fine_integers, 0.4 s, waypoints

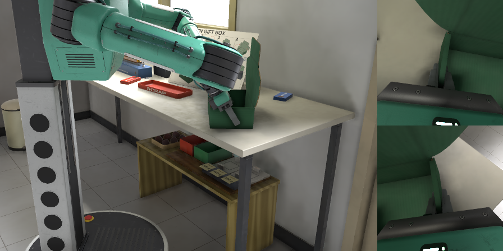R 532 -11 29, 52 0 -85, 0 -100 0, 9. L 530 214 36, 53 1 -85, 0 -100 -1, 9. Base. Camera 384 -1278 483, -1 94 -35, 100 1 0
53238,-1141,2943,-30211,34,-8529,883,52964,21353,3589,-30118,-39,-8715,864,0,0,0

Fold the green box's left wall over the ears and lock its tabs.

53241,-1091,2851,-30185,18,-8560,0,52930,21291,2015,-30222,-60,-8768,833,-5,-7,3
